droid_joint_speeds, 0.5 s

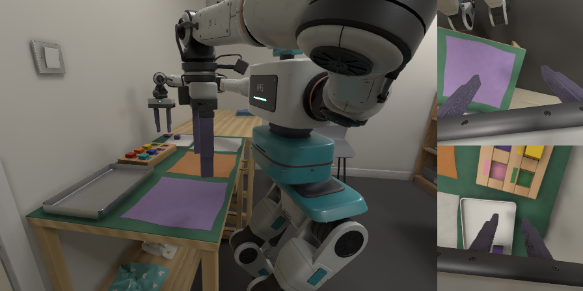R joints 95 71 -90 78 -89 95 -62, 468 -513 92, 0 0 -100, 93 -37 0, 48. L joints 116 48 -93 121 114 -95 74, 350 175 183, 0 0 -100, 0 100 0, 128. Torso joints 266. Base. Camera 403 622 357, -19 -93 -31, -98 20 -1

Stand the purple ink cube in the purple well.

[-0.03, 0.28, 0.04, -0.16, -0.05, 0.01, -0.51, 0.62, 0.00, 0.00, 0.00, 0.00, 0.00, 0.00, 0.00, 0.00, 0.000, 0.000, 0.000, 0.000]
